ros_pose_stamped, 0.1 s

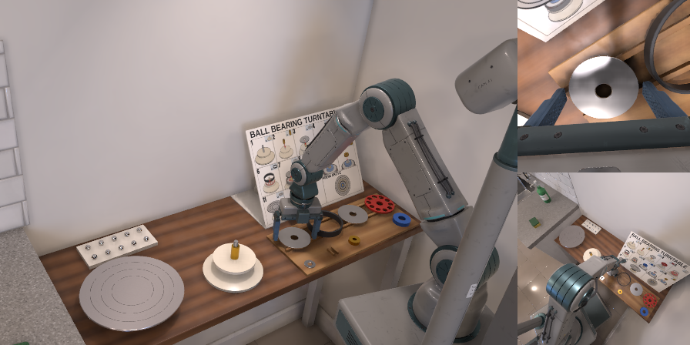R 508 171 33, 1 0 -100, -16 -99 0, 106. Base. Camera -618 807 1060, 77 -34 -54, -34 -93 10
pose: {position: {x: 0.5077, y: 0.1706, z: 0.0333}, orientation: {x: -0.997, y: 0.081, z: -0.003, w: 0.001}}
gripper: {position: 0.1060}
base: {forward: 0.0000, left: 0.0000, turn_left: 0.000}

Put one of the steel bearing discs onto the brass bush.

pose: {position: {x: 0.5078, y: 0.1707, z: 0.0330}, orientation: {x: -0.997, y: 0.081, z: -0.004, w: 0.001}}
gripper: {position: 0.0900}
